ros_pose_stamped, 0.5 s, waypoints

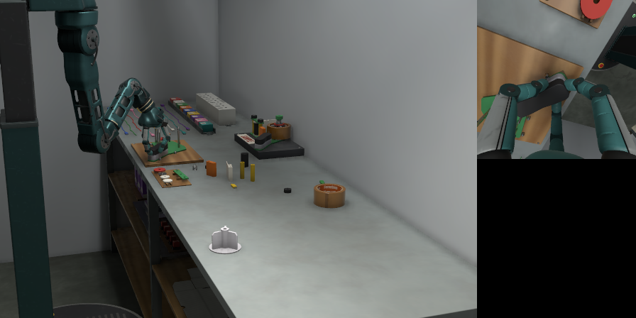R 341 198 852, 1 2 -100, -99 16 -1, 31, tips 0 -24 152, 19 11 152, -22 13 152. Base. Camera -117 -2298 1526, 29 92 -27, 95 -30 0
pose: {position: {x: 0.3406, y: 0.1983, z: 0.8522}, orientation: {x: -0.647, y: 0.762, z: 0.001, w: 0.010}}
gripper: {position: 0.0315}
thumb: {thumb_x: 0.0000, thumb_y: -0.0243, thumb_z: 0.1521}
index: {index_x: 0.0194, index_y: 0.0112, index_z: 0.1521}
middle: {middle_x: -0.0220, middle_y: 0.0127, middle_z: 0.1522}
base: {forward: 0.0000, left: 0.0000, turn_left: 0.000}

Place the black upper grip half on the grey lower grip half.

pose: {position: {x: 0.3406, y: 0.1983, z: 0.8525}, orientation: {x: -0.647, y: 0.763, z: 0.002, w: 0.004}}
gripper: {position: 0.0396}
thumb: {thumb_x: 0.0000, thumb_y: -0.0290, thumb_z: 0.1513}
index: {index_x: 0.0235, index_y: 0.0136, index_z: 0.1514}
middle: {middle_x: -0.0256, middle_y: 0.0149, middle_z: 0.1517}
base: {forward: 0.0001, left: 0.0000, turn_left: -0.001}
